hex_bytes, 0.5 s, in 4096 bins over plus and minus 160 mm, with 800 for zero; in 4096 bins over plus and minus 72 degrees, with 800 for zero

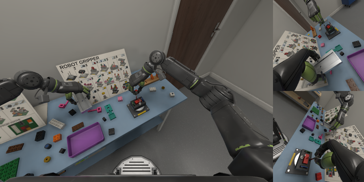R 2 434 371, 0 100 0, -96 0 -26, 3, tips 14 38 124, 23 56 124, 6 57 124, -10 43 56, -22 41 51. L -304 437 317, -1 100 0, -79 -1 -61, 52, tips 16 -14 124, 23 -81 125, 6 -80 126, -10 -43 56, -22 -42 51. Base. Head 0 49. Camera 1401, 0 75 66, 100 0 0

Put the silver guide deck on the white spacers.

8007F9845800800800FFF8008008008008008008008008008008008008008008008008008008008008009D3800800800800800800800800800800800800800800800800800800800800
